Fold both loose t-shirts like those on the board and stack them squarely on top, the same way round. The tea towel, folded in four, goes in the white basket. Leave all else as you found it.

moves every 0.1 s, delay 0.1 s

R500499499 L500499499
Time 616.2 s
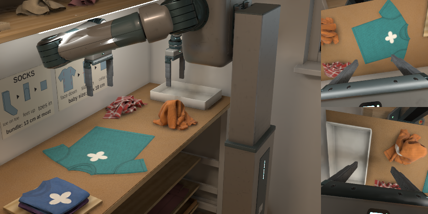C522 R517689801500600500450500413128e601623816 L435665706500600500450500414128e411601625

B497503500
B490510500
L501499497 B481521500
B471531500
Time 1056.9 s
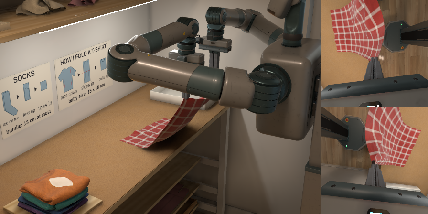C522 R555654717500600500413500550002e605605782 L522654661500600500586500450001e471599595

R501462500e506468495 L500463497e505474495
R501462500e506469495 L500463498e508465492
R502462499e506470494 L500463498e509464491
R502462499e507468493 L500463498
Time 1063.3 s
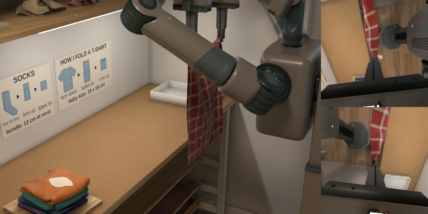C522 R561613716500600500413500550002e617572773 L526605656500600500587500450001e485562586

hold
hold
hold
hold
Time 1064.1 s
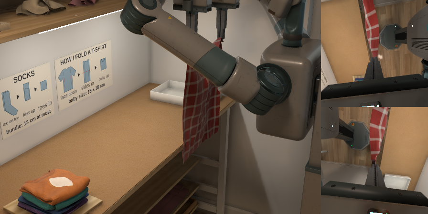C522 R561613716500600500413500550002e617572773 L526605656500600500587500450001e485562586

R500515499 L500515499
R500523499 L500523499
R499526499 L500525499
R499528499e500513507 L499528500501500500500
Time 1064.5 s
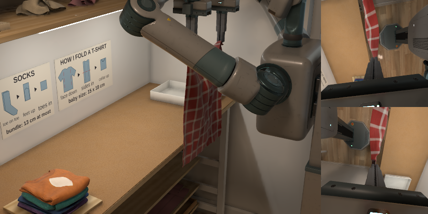C522 R561618716500600500413500550002e616575775 L526611657500600500587500450001e483565587

R499529499 L499529500
R500531499 L499532500e491516500
R499534500 L499533500
R499536500499500501500 L499535500
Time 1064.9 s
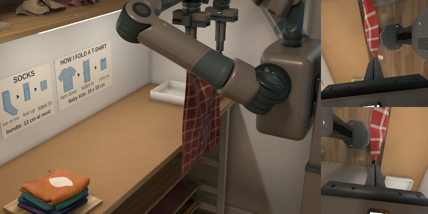C522 R560629716500600500413500550002e616579777 L526621657500600500586500450001e481570587

R498537500 L498537500
R498538500 L498539501
R498540500e496519506 L498540501500501500500
R498542500 L498542501
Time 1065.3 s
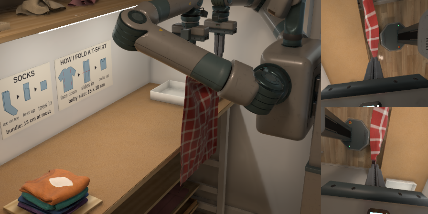C522 R559642717500600499413500550002e615587780 L525634658500600500587500450001e477578588

R497543500 L497543501
R497545501501500501500 L497545501501500501500e490527503
R496547501 L496547501e491527502
R497549501501500502500 L496548502
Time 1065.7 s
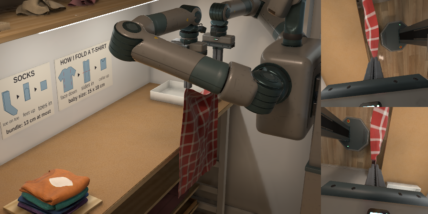C522 R558657717500600500413500550002e613595782 L524649659499600501586501449001e474586590

R496550501501501502500 L495550502501500502500
R496551501501500503500e495528504 L495550503
R495550502 L494549503502500502500
R494547503501500503500 L492547504502500502500
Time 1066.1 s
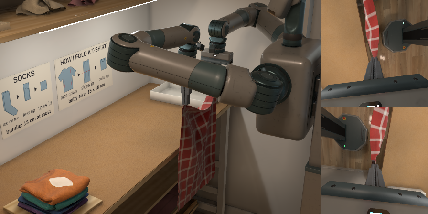C522 R556675718498600501414497550002e611604783 L522667660498600501586503449001e471597592

R492543503 L490545505502500502500
R489540506502500504500 L486543508502500503500
R484537508503500505500 L481541511503500504500e497526502
R478535512504500506500 L473539515504500506500
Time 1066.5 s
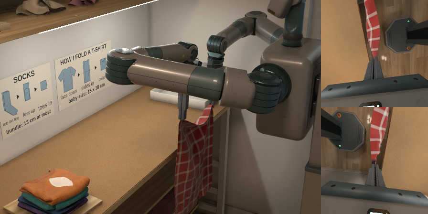C522 R554689719495600502414495551002e610612784 L519681662496600503586505449001e470606593

R473532515504500506500 L466537519504500506500
R468527518504500506500e490516498 L460532523504500506500
R465521519504500506500e490511498 L457527524504500506500
R463514521504500507500e490506498 L456520525504500507500
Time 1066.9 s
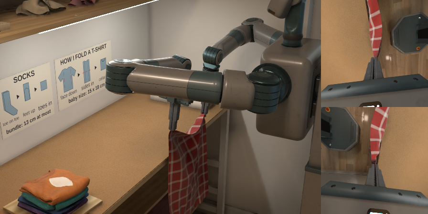C522 R545700724489599506414488550002e608619783 L508694668490599507585512450001e469614593

R463509521505500508500 L457515525505500508500
R460504523505500509500 L455509526506500509500
R459503524505500510500 L455507526506500510500
R456501525505500510500 L454505527506500510500
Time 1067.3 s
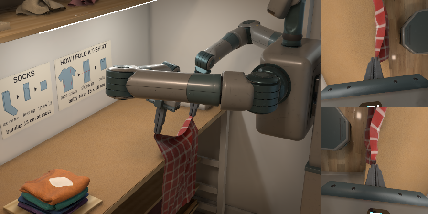C522 R532705732481598511416479549002e605621783 L493700677482598511584522450001e469618594

R455500526506500510500 L453504527506500509500e501504508
R456499525506500509500 L454502527506500509500
R457498525505500509500 L455499526505500509500
R458495524505500508500 L457496525505500508500
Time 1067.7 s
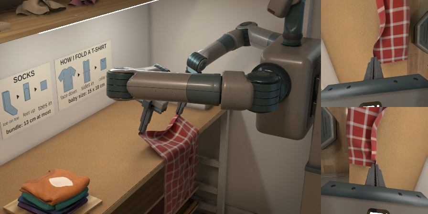C522 R515706742470594517419466547002e600623781 L475702688471594518581535452001e469620597

R459492524505500508500 L458492524505500508500
R460489523505500508500e484498494 L459489523505500507500
R461487522504500508500 L461487522505500507500
R461485522504500507500 L462485522505500507500
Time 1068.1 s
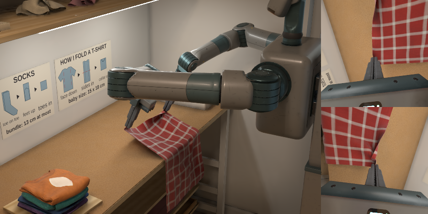C522 R501703750462590522422456545002e596623780 L460700696463590522578543454001e470620600

R463484522504500507500 L463484521504500507500
R464485520504500506500 L464485520504500507500
R466485520504500506500 L466485519504500506500
R467486519503500506500 L468486518504500506500
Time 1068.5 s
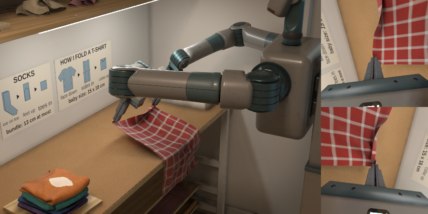C522 R488699758456586525426449544002e592622778 L448696703456586526574551457001e471619603

R469486518503500506500 L470486518503500505500
R471487516503500505500e491501496 L471486516503500505500e504497515
R473487515503500504500e485496493 L473486516503500504500
R475487514503500504500 L475486514502500504500
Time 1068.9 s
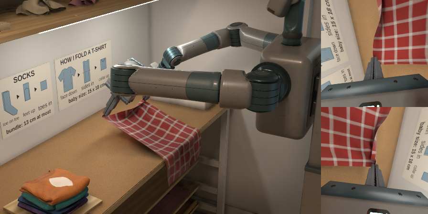C522 R477695764451582528429443542002e588622776 L437691710452582529571557458001e472618607

R476487514503501504500 L477487513502500504500
R478489512 L479488511502500504500
R481490510502500503500 L481489510502500503500
R487493507 L487492506
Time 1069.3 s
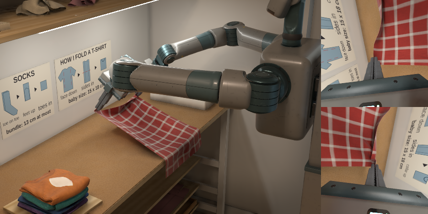C522 R469691769448580530431440541002e584621774 L429687715448580531569560459001e473617610

R494496503501500502500 L494495503501500501500
L500497501501500501500
L501498499
hold
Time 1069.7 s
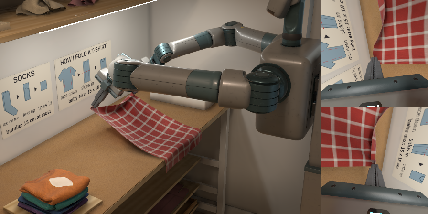C522 R467690771447579531432438540002e583621774 L426686716447579532568561460001e474617611

hold
hold
hold
hold
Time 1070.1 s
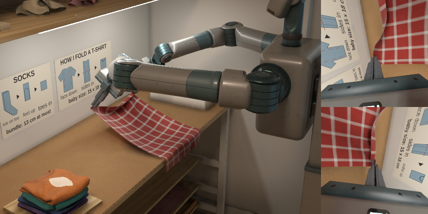C522 R467690771447579531432438540002e583621774 L426686716447579532568562460001e473617611

hold
hold
hold
hold
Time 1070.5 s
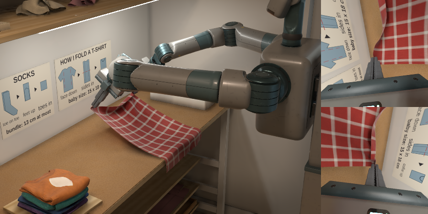C522 R467690771447579531432438540002e583621774 L426686716447579532568562460001e473617611

hold
hold
hold
hold
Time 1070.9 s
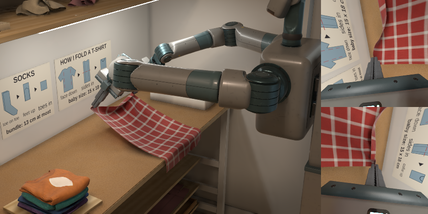C522 R467690771447579531432438540002e583621774 L426686716447579532568562460001e473617611

hold
hold
hold
hold
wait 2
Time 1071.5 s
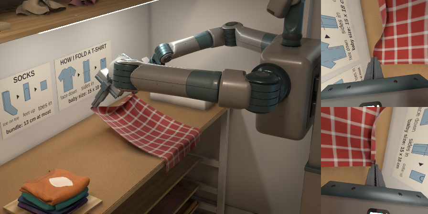C522 R467690771447579531432438540002e583621774 L426686716447579532568562460001e473617611

hold
hold
hold
R496497501 L496497501500500501500
R491495504501500501500 L490496504
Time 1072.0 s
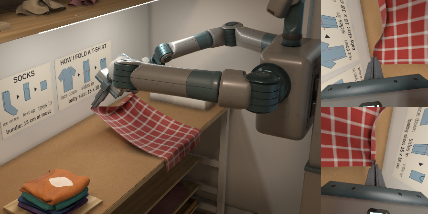C522 R467690771447579531432438540002e583621774 L426686716447579532568562460001e474617611

R485493508 L485494507501500502500
R482492510502500502500 L481493508502500502500
R480492511502500503500 L479492509502500503500
R479491511502500503500 L478492509502500503500
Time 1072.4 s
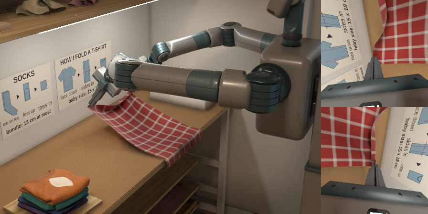C522 R462688774446578532433437540002e580621772 L421684719446578532567563461001e475618614

R479491512502499503500 L479492510501500504500
R480491512502500503500 L479492509501499503500
R482493510 L481492508501499503500
R486494508502500502500 L485493506
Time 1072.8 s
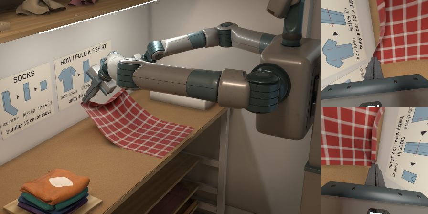C522 R455686777443576532434435538002e577621770 L414682722443576533565565462001e476618618

R491495505 L491495503501500502500
hold
hold
hold
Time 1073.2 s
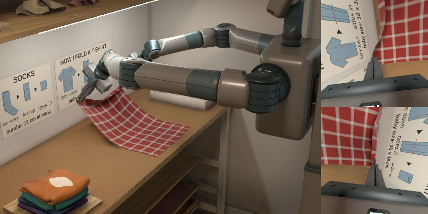C522 R451685780442574534435433537002e574621768 L410681724442574533564567463001e477619621

hold
hold
hold
hold
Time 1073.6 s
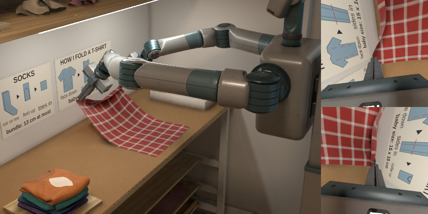C522 R451685780442574534436433537002e574621768 L410681724442574533564567463001e477619621

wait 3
R504496497 L505495496
R508493495 L510491492
R512490493 L514487489
R514489492 L517486486
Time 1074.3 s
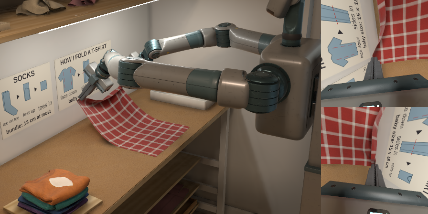C522 R453684779442574534436433537002e576620769 L412679722442574534564567463001e476617618

R515489491 L519486485
R516490491e508493505 L520486485
R517490490e508492505 L522487484500500499500
R519491489 L524488483
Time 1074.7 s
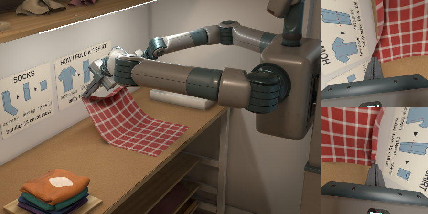C522 R458680776442574534436433537002e580618772 L419675718442574534564567463001e474613611

R521492488 L526489481
R523492486 L527491481
R524492486 L529492480
R526493484 L530492479
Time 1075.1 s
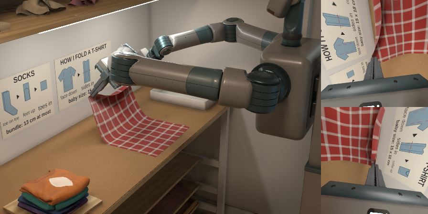C522 R465678772442574534436433537002e585616775 L428672712442574534564567463001e472609604

R527494484 L532493478
R528495483 L533495477
R529497483 L534497477e497495483
R529499482 L534498477500500500500e498494486
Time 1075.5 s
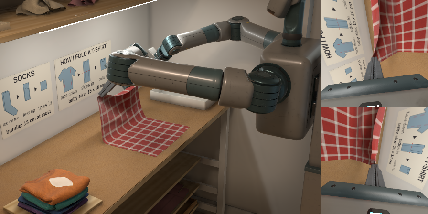C522 R474677767442574534436433537002e591615778 L439670704442574534564567463001e470607597

R530501482e515498506 L535501477
R530502482500500501500 L536503477
R531504482 L536507477501500500500
R530507481 L536508477
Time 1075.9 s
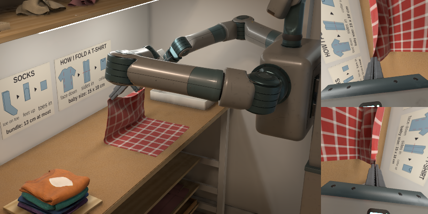C522 R485677761441574534436432537002e597615780 L451671697442574534564568463001e470606592

R530509482501500500500 L535511477500500501500
R529510482 L535512479500500501500
R528512483501500501500 L533515479e499506499
R527515483 L532517480
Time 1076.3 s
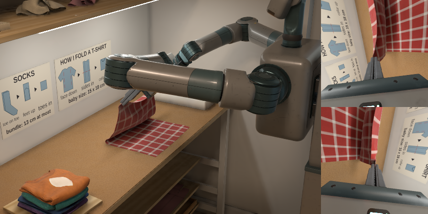C522 R493680756441573534437432536002e601617781 L461674691441573535563569463001e469608590

R526518484 L531521481
R525520485 L530524482500500501500
R524521486e506513501 L528526483e499514505
R522522486500500501500e504514501 L526526484501500501500e499521506
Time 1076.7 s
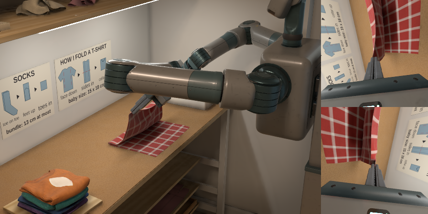C522 R503688751441573535437431536002e605622783 L472683684440572535562569464001e469613591

R520522487501500501500 L525526486
R519523488 L523527486
R518523489 L521527487
R517524490500500501500 L519528488500500501500
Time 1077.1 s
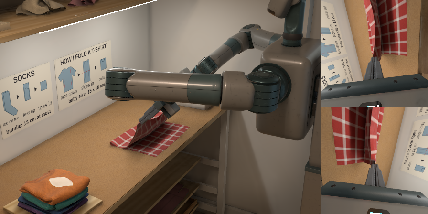C522 R510696747440572535438430536002e607628783 L480692679440572536562570464001e469620593

R516523490 L517527489
R514523491501500501500 L516527491
R512521492501500501500 L513526491
R510521493501500501500e499514498 L512525492501500501500e503521505
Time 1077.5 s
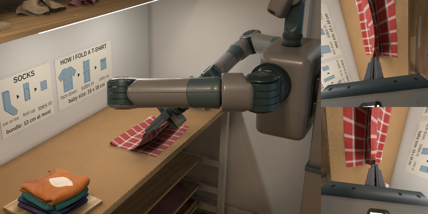C522 R515704744439571535438430535002e608634783 L486702676439571536561570464001e469629595

R509519494 L511524493
R508518495501500501500 L510522494
R507516495 L508520495501500501500
R506514496 L506517496
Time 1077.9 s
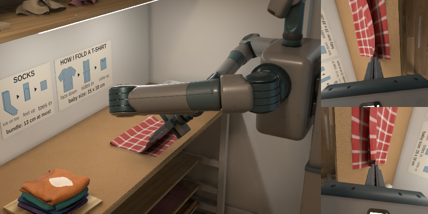C522 R517710742439570536439429535002e608637782 L489709675439570536561571465001e470634596

R503509497500500501500 L504512497
hold
hold
L501499499
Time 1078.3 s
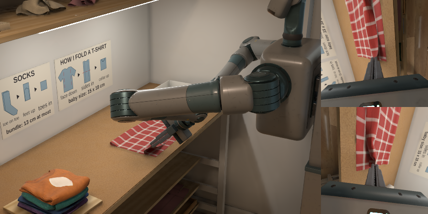C522 R518713742438570536440428535002e609641782 L490713674438570537560572465001e471639597

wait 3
Re496497499
R500499500
hold
hold
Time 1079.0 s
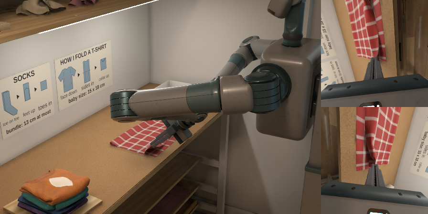C522 R518713742438570536440428535002e608640782 L490713674438570537560572465001e471639597

hold
R496494501 L496491502
R490488504 L491484505
R484482507 L485476508
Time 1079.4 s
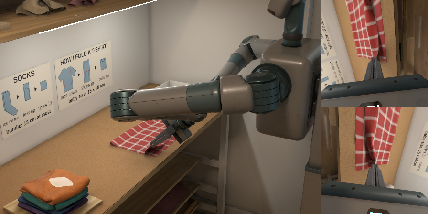C522 R517712743438570536440428535002e608639782 L489711675438570537560572465001e471637596

R480479509 L482472509
R477477511 L479469511499499500500e495470495
R475476513 L476466512e496468495
R473474514500500500500 L474465514e497468495
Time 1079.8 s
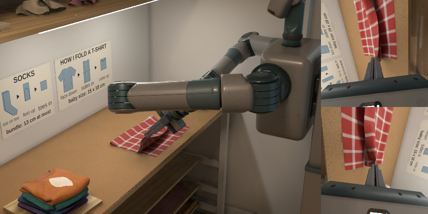C522 R509705746438570536439429535002e606634782 L482701679438570536561571465001e469628595

R472474515e488477499 L472464515e497469494
R472473515500500499500e487477498 L471464517500500499500
R472473515 L469463518
R472474516500500499500 L468465518
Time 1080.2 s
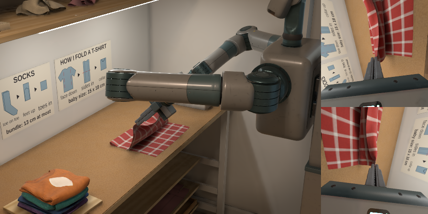C522 R499697752439571536439429535002e602626782 L472689685439571535561571465001e469617593

R471476516 L468467518500500499500
R471478516 L468472518
R472481516500500500500 L467476518
R473485515 L468481518e502487504
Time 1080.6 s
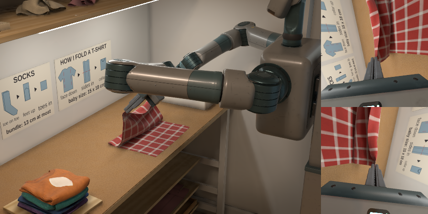C522 R489689758440571536438430536002e598622781 L461680691439572535562570464001e469611592

R474488514 L469484517e502490505
R476490513 L473488515e502494507
R480493512 L477491513
R487495507 L484494508
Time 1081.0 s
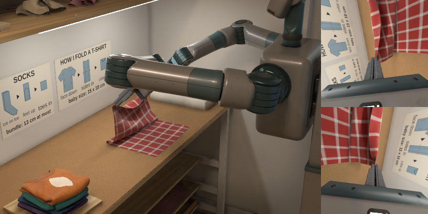C522 R482686762440572535438430536002e595620779 L452676696439572535562570464001e470608593

hold
hold
L501498499
hold
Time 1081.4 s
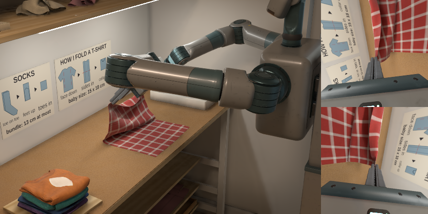C522 R479686764439571535438430536002e594619779 L448675698439571535562570465001e470608594

hold
hold
hold
hold
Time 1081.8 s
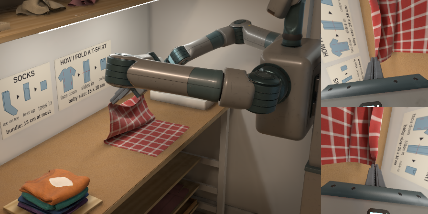C522 R479686764439571535438430536002e594620779 L448675698439571535562570465001e470608594

hold
hold
hold
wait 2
R496493502 L495496502
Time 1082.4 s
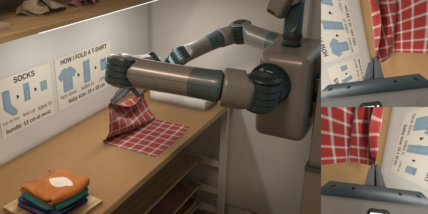C522 R479686764439571535438430536002e594620779 L448675698439571535562570465001e470608594

R490487505e491491496 L489493506
R484482508500500499500 L482490510499500500500
R482482510 L480490511
R480485511 L478492512
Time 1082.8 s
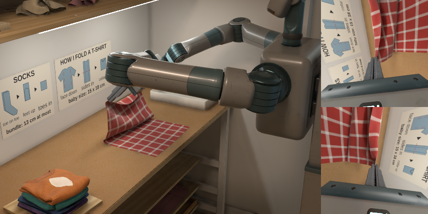C522 R475681766440572535438431536002e591616777 L443672701439572534562570464001e470606596

R480489511 L478494513500501500500
R480494511500500501500 L478497513
R480499511 L479500512
R481509511 L481505510
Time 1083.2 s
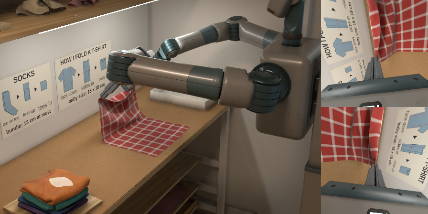C522 R468679771440572535438431536002e587615776 L436671706440572534562569463001e471607599

R484517509500500500500 L484509509
R492520504 L492509504
R500515499 L501506498
R509508494 L512501492
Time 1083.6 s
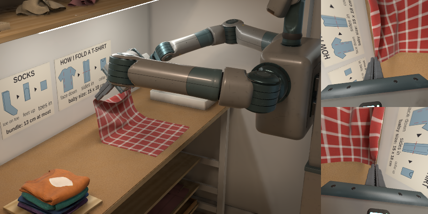C522 R463685773440572535437431536002e584619774 L432675708440572535562569463001e471609600

R514504491 L517498489
R512501492 L515498491
R507500495
hold
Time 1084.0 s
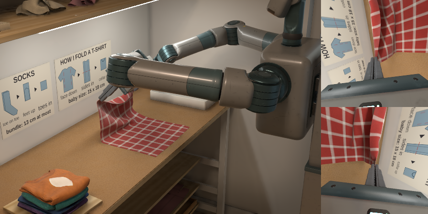C522 R467686771440572535438431536002e586620775 L436674705440572535562570463001e470609598

hold
hold
hold
hold
R501498499 L501498498
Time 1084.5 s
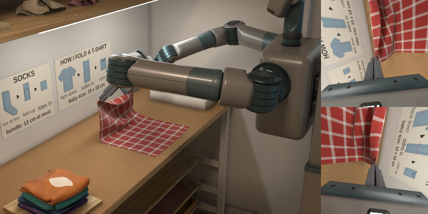C522 R467687771440572535438431536002e586620775 L436674705440572535562570463001e470609598

R501498499 L501498498
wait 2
R501498499
hold
R501498498 L502499499
R505498496 L506499496
R510497493e503496501 L512499493
